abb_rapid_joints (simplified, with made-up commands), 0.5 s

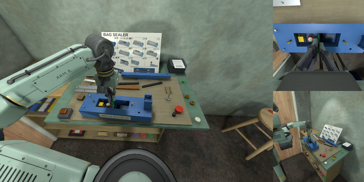R joints -82 103 69 125 -113 -99 -39, 571 104 124, 0 1 -100, -14 -99 -1, 3. Torso joints 610. Base. Camera 236 -3 519, 69 -2 -73, -4 -100 0
MoveAbsJ [-82.1,103.2,69.3,125.1,-112.6,-98.9,-39.0], v10, fine, tool0;
g_MoveTo 3.2;
Set_torso [609.7];
Set_base [0.0,0.0,0.0];

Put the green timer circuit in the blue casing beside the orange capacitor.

MoveAbsJ [-82.0,102.8,69.9,125.5,-112.0,-98.5,-39.1], v10, fine, tool0;
g_MoveTo 0.0;
Set_base [-0.2,0.1,0.0];
